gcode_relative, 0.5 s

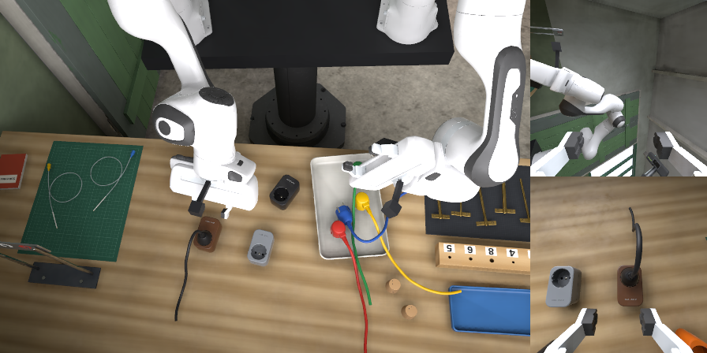R 742 -167 123, 57 -13 -81, -24 -97 -1, 46. L 683 156 274, 0 -87 50, 0 50 87, 76. Camera 1069 50 1083, -39 -10 -92, -4 100 -9

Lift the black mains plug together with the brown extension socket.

T1 G91 G1 X0.4 Y-21.3 Z-8.3 A-0.7 B-3.5 C0.1 S45.8
T2 G91 G1 X-0.1 Y-0.5 Z0.0
